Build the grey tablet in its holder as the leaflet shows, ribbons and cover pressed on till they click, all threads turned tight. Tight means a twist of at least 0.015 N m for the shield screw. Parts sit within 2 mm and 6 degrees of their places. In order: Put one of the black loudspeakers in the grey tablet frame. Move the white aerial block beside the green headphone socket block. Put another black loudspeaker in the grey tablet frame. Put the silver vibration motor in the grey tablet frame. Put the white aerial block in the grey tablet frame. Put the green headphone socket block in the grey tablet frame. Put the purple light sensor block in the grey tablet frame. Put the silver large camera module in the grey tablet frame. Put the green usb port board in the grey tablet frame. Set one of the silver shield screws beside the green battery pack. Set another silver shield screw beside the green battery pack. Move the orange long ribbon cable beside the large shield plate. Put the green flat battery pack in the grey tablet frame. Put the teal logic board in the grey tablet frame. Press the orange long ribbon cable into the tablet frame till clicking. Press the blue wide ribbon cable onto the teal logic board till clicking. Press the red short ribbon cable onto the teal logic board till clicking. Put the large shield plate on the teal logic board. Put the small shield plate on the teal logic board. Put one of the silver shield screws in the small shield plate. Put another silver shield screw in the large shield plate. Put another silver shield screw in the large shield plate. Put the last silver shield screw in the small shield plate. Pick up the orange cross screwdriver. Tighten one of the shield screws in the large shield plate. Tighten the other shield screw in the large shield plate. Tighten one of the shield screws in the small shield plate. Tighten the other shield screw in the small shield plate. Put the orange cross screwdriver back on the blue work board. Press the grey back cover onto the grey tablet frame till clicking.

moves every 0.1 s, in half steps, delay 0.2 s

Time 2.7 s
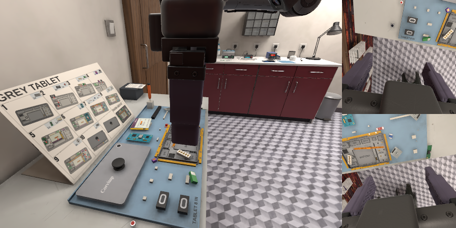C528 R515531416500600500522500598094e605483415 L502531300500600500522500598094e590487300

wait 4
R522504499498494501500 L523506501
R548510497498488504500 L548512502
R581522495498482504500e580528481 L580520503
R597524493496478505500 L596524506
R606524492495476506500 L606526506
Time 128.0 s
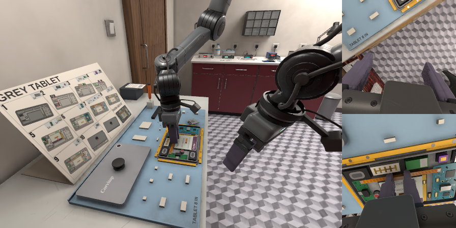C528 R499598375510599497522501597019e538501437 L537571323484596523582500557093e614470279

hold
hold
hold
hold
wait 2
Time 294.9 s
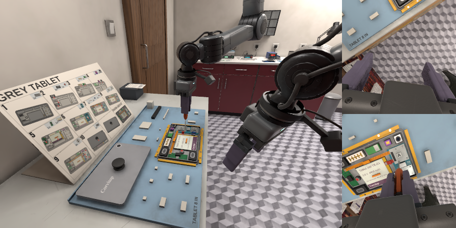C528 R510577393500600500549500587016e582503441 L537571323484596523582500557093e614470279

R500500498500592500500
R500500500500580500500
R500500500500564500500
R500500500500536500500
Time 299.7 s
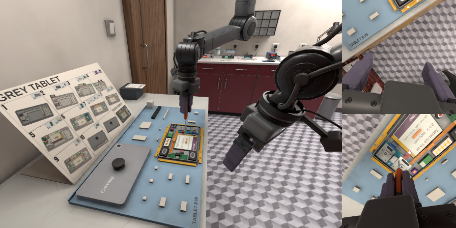C528 R510577393500600500418500442016e575503450 L537571323484596523582500557093e614470279

R500500500500594500500
R500500500500594500500
R500500498500592500500
R500500498498592500500
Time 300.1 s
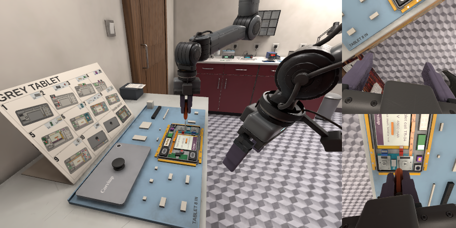C528 R510577393500600500401500511016e579503449 L537571323484596523582500557093e614470279

R500500498498594500500
R500500498500594500500
R500500498500594500500
R500500500498592500500
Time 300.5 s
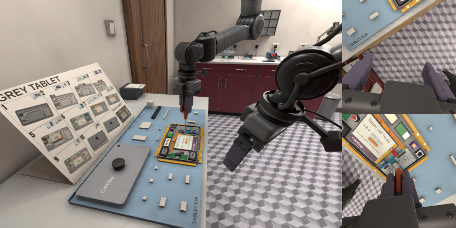C528 R510577393500600500433500574016e581503447 L537571323484596523582500557093e614470279

R500500500498592500500
R500500498500594500500
R500500498500594500500e499504470
R500500500500592500500
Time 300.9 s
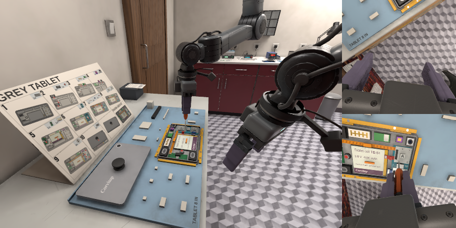C528 R510577393500600500498500600016e582503443 L537571323484596523582500557093e614470279

R500500500500592500500
R498500500500594500500
R500502498500594500500
R500500500500590500500
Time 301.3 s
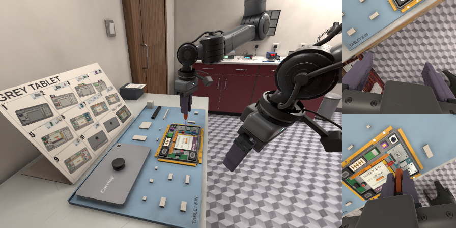C528 R510577393500600500565500576016e582503437 L537571323484596523582500557093e614470279

R500500500500578500500
R500500500500562500500
R500500500500536500500
hold
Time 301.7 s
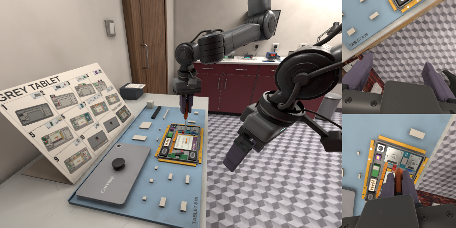C528 R510577393500600500598500522016e582503427 L537571323484596523582500557093e614470279

hold
R500494500500480500500
R500488498500456500500
R498490500500428500500
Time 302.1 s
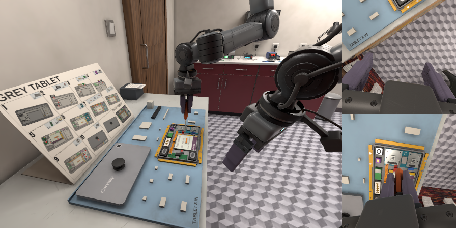C528 R510577393500600500599500513016e583502423 L537571323484596523582500557093e614470279

R498498500500402500500
R500500502500392500500
R500498500498392500500
R500500498498392500500
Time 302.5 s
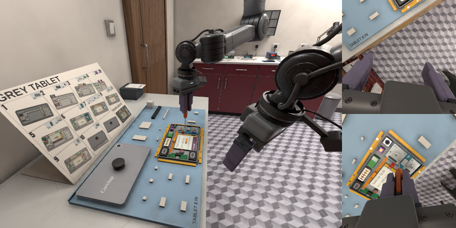C528 R510575393500600501573500568016e580504434 L537571323484596523582500557093e614470279

R500500498500392500500
R502500500500392500500
R500500500500390500500
R500500500500392498500
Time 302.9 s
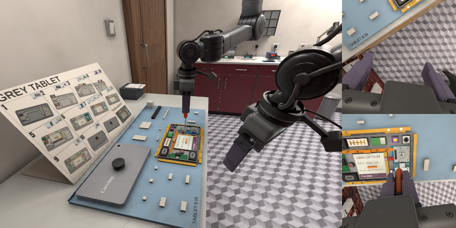C528 R510575393500600500498500600016e581503442 L537571323484596523582500557093e614470279

R500500500500392498500
R500500500498392500500
R502500500498392500500
R502500500500392500500
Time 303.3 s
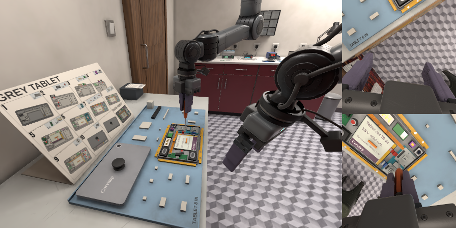C528 R510575393500600500425500566016e581503446 L537571323484596523582500557093e614470279

R500498498500390500500
R498500500500390500500
R500500500500392500500
R500500500500392498500
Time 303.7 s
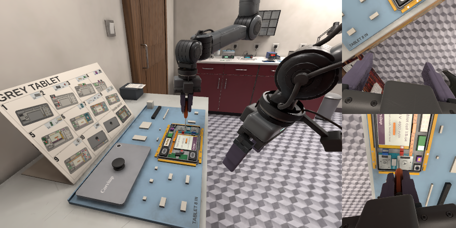C528 R511575393500600500401500488016e580503449 L537571323484596523582500557093e614470279

R500500500500392498500
R500500500500392500500
R500500502500392500500
R500500502500390498500
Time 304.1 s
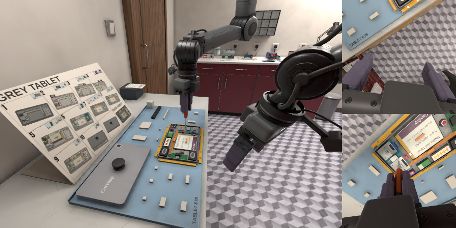C528 R510575393500600500442500418016e575503449 L537571323484596523582500557093e614470279

R500500500500398498500e470500503
R500500498500438500500
R502500500500480500500
hold
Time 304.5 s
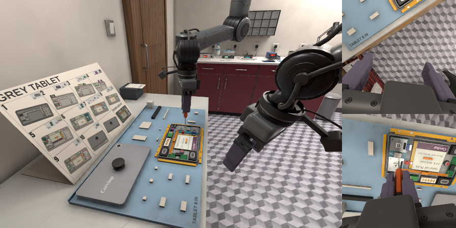C528 R510575393500600501515501401016e568504451 L537571323484596523582500557093e614470279

hold
R500504498500508500500
R500508498500518500500
R500508500500532500500
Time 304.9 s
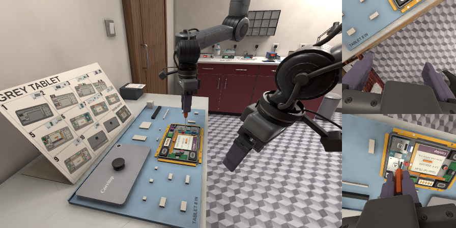C528 R511575393500600500518500402016e567503451 L537571323484596523582500557093e614470279

R500506500500546500500
R500504498500566500500
R500502498500584500500
R500500500498592500500
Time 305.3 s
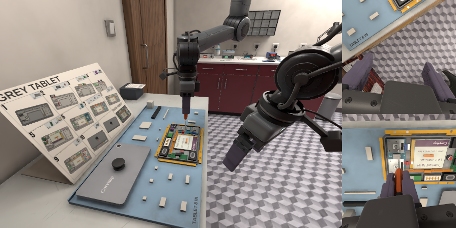C528 R510577393500600501489501401016e569503451 L537571323484596523582500557093e614470279

R500500500498594500500
R500502500500594500500
R500500498500594500500
R500500498500594500500
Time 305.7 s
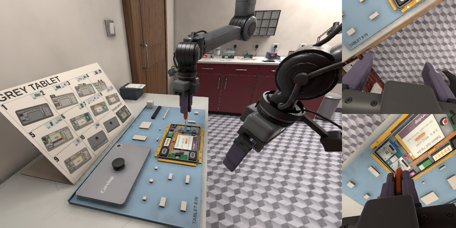C528 R510577393500600500427500432016e575503450 L537571323484596523582500557093e614470279

R500500498498592500500
R500500500498592500500
R500500498500594500500
R500500498500594500500
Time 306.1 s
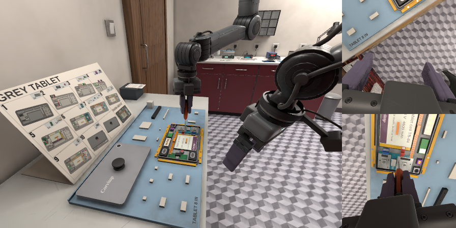C528 R510577393500600500400500497016e579503448 L537571323484596523582500557093e614470279

R500500498500592500500
R500500500498594500500
R500500500500594500500
R500500498500592500500
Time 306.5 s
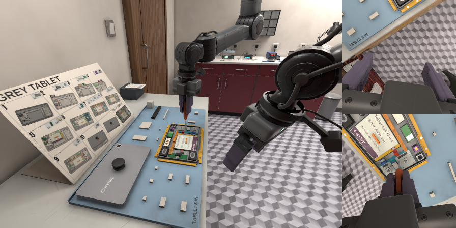C528 R510577393500600500423500564016e581503447 L537571323484596523582500557093e614470279

R500500498500592500500
R500500500498594500500
R500500500498594500500e507502463
R502502498500592500500
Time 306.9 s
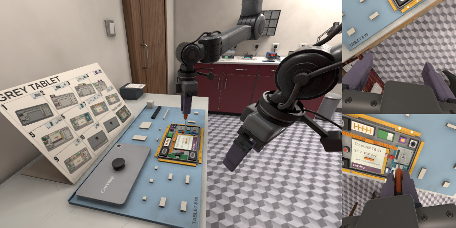C528 R510577393500600500484500599016e581503444 L537571323484596523582500557093e614470279

R500502498500592500500
R500502498498594500500
R500500498498594500500
R500500498500594500500
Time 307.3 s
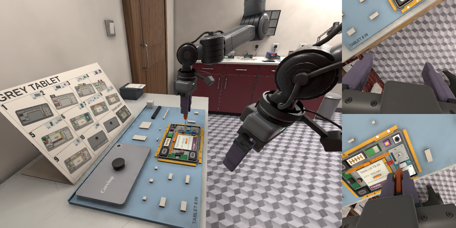C528 R510577393500600500553500585016e581503436 L537571323484596523582500557093e614470279

R500500498500590500500
R500500500500578500500
R500500500500562502500
R500500500500536500500
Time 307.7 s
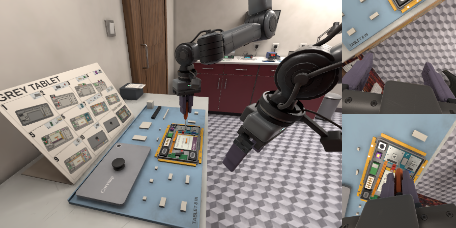C528 R510577393500600500595500530016e582503425 L537571323484596523582500557093e614470279

hold
hold
hold
R500494500500480502500
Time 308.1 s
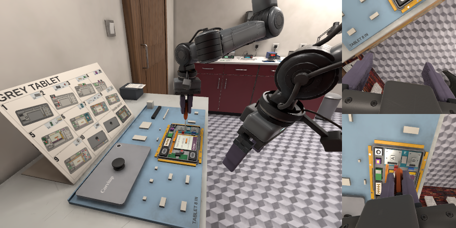C528 R510577393500600500600500508016e583501418 L537571323484596523582500557093e614470279

R500488500500456500500
R500490500500428500500
R498496500500404500500
R500500500500392498500
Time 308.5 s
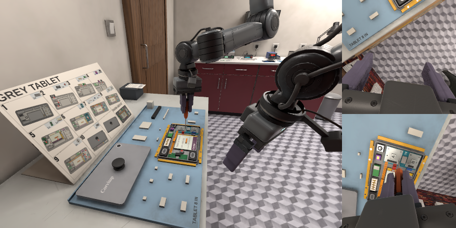C528 R510575393500600500595500530016e582502423 L537571323484596523582500557093e614470279

R500500500498390500500
R500500500498392500500
R502500500500392500500
R498498500500392500500
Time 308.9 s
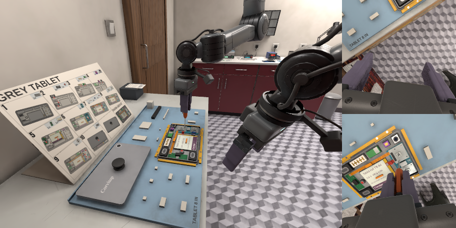C528 R510575393500600500543500590016e581504436 L537571323484596523582500557093e614470279

R500500500500392500500
R500500498498392500500
R500500500498392498500
R500500500500390498500
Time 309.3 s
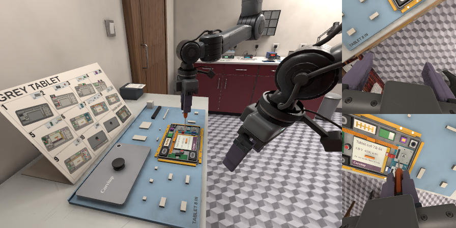C528 R510575393500600500462500592016e581503444 L537571323484596523582500557093e614470279

R500500500500390500500
R500500500500392500500
R500500500500392500500
R500500498498392500500
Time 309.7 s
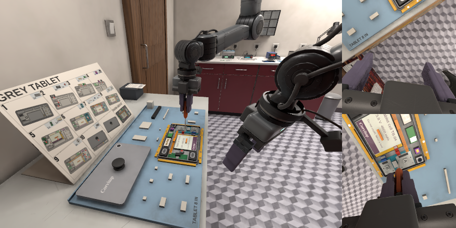C528 R510575393500600500406500533016e581503447 L537571323484596523582500557093e614470279

R500500500498392500500
R500500500500390500500
R500500500500390500500
R500500500500392498500
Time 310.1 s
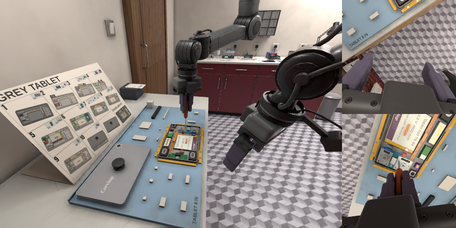C528 R511575393500600500412500452016e579503449 L537571323484596523582500557093e614470279

R500500500500392500500
R500498500500392500500
R500500500500398500500e476502500
R500500498500438498500
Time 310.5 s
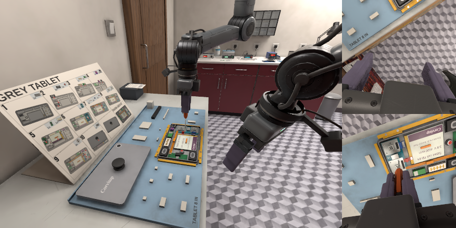C528 R510575393500600500477500403016e573503450 L537571323484596523582500557093e614470279

R502500500500480498500
R502500500500498500500
hold
hold
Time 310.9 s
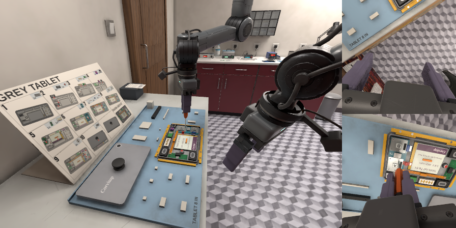C528 R511575393500600500515500401016e570504450 L537571323484596523582500557093e614470279

R498504500500504500500
R498508502500510500500
R498508502500524500500
R500506500500542500500
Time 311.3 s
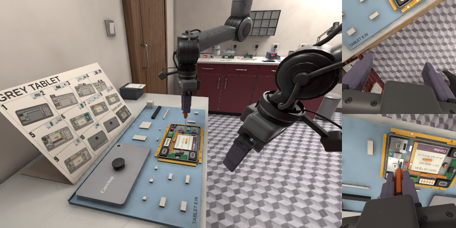C528 R510576393500600500513500401016e570504450 L537571323484596523582500557093e614470279

R502504498500566500500
R502502498500584500500
R502502500498592500500
R502504500498594500500
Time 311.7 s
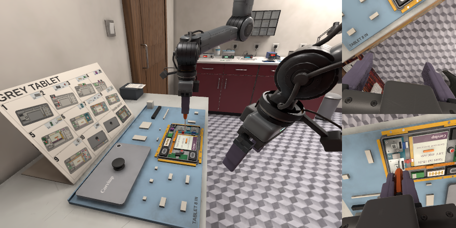C528 R510577393500600501474501404016e572504450 L537571323484596523582500557093e614470279

R502502500500594500500
R500502498500596500500
R500500500500594500500
R500500500500594500500
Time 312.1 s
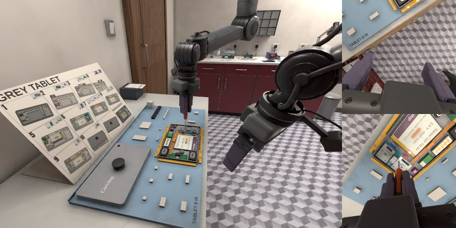C528 R510577393500600500417500444016e577503449 L537571323484596523582500557093e614470279

R500500498500594500500
R500500498500592500500
R500500498498592500500
R500500498498592500500
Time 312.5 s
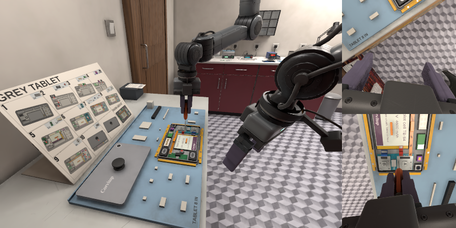C528 R510577393500600500401500514016e580503448 L537571323484596523582500557093e614470279

R500500498500592500500
R498500498500592500500
R498500500498592500500
R500500500500594502500e505500471
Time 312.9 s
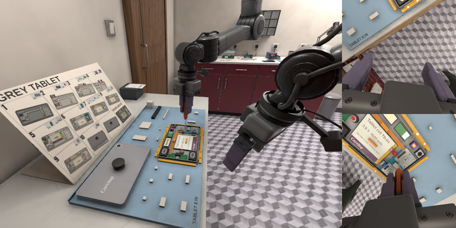C528 R510577393500600500434500575016e581503446 L537571323484596523582500557093e614470279

R500500500500594500500
R500500498500592500500
R498500500500592500500
R500500500500592500500
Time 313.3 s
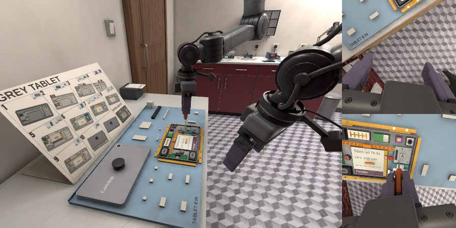C528 R510577393500600500500500600016e582503439 L537571323484596523582500557093e614470279

R500500500500592500500
R500500500500592500500
R500500498500592500500
R500500498500590500500
